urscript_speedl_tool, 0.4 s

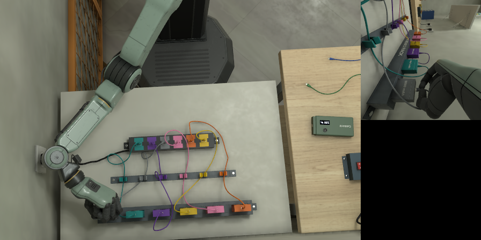R -233 1308 -64, 7 58 -81, 96 -25 -10, 0, tips 20 48 127, 25 64 131, 8 54 76, -14 52 68. Base. Camera 2269, 0 98 20, 100 0 0

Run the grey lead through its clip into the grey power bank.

speedl(in_tool([-0.001, -0.004, 0.002, -0.08, 0.02, 0.07]), a=5)
rq_move(255)
set_thumb([0.000, 0.000, 0.000])
set_index([0.000, 0.000, 0.000])
set_middle([0.000, 0.000, 0.000])
set_ring([0.000, 0.000, 0.000])
set_base([0.000, 0.000, 0.000])
